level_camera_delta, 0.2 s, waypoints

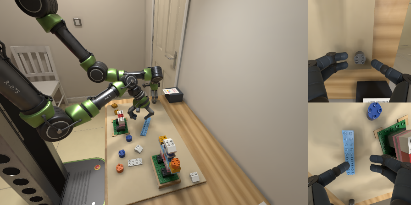R -55 526 625, -5 100 0, -100 -5 6, 42, tips 0 -30 129, 12 29 130, -12 29 130. L 19 552 894, -1 100 -1, -14 1 99, 48, tips 0 33 129, 12 -32 130, -12 -32 130. Base. Camera 601, 3 55 84, 100 -5 0

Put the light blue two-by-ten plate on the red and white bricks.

R529525507500512499499t500500499i500499500m500499500 L508500502501495499499t500499500i500499500m500500500 B500501500
